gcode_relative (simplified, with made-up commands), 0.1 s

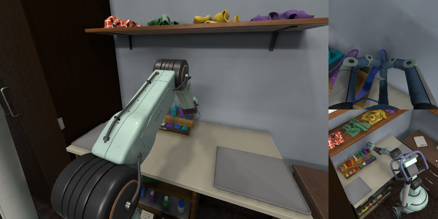R 837 5 190, 97 14 -19, 15 -99 1, 3, tips 0 -13 133, 2 3 132, -9 6 132. Base. Camera -150 -185 551, 85 35 -40, 38 -93 0

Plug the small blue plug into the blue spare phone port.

G91 G1 X-0.5 Y0.1 Z-2.1 A-0.2 B0.3 C0.0 S0.0
M100 (middle) -1.0 0.0 0.5
